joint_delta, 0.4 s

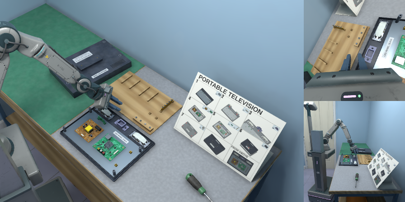R joints 64 34 -33 120 -6 -6 59, -10 -560 98, -26 -59 -77, -69 67 -28, 22. Torso joints 541. Base. Camera -959 -158 1286, 56 -35 -75, -53 -85 -1

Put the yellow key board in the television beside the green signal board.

R716556660359201404464500 B500500500
